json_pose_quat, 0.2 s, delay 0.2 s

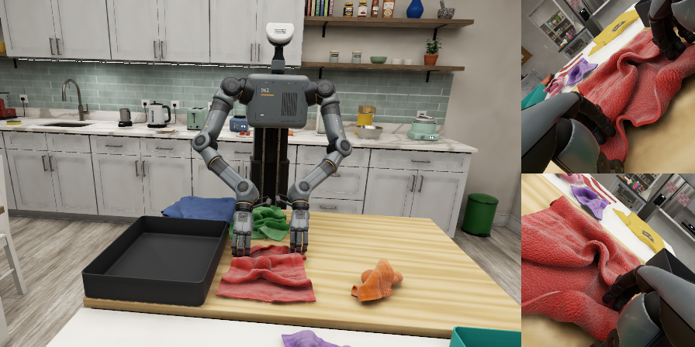R 602 -173 798, 4 -1 -100, 98 -18 5, 55, tips 16 11 124, 27 83 125, 6 83 124, -16 82 121. L 590 10 799, 11 0 -99, -98 18 -11, 30, tips 16 -23 123, 26 -70 124, 6 -70 124, -15 -70 121. Base. Camera 1638 -246 1388, -95 11 -28, 10 99 3
{"right": {"position": [0.602, -0.173, 0.798], "rotation": [0.019, 0.768, 0.640, 0.013], "gripper": 0.055, "thumb": [0.016, 0.011, 0.124], "index": [0.027, 0.083, 0.125], "middle": [0.006, 0.083, 0.124], "ring": [-0.016, 0.082, 0.121]}, "left": {"position": [0.590, 0.010, 0.799], "rotation": [0.043, -0.638, 0.768, -0.036], "gripper": 0.030, "thumb": [0.016, -0.023, 0.123], "index": [0.026, -0.070, 0.124], "middle": [0.006, -0.070, 0.124], "ring": [-0.015, -0.070, 0.121]}, "base": [0.000, 0.000, 0.000]}

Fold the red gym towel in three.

{"right": {"position": [0.600, -0.174, 0.795], "rotation": [0.020, 0.768, 0.640, 0.012], "gripper": 0.016, "thumb": [0.019, 0.039, 0.119], "index": [0.026, 0.066, 0.123], "middle": [0.006, 0.073, 0.123], "ring": [-0.015, 0.075, 0.121]}, "left": {"position": [0.589, 0.011, 0.796], "gripper": 0.000, "thumb": [0.019, -0.046, 0.118], "index": [0.024, -0.058, 0.122], "middle": [0.006, -0.063, 0.123], "ring": [-0.014, -0.064, 0.121]}, "base": [0.000, 0.000, -0.001]}
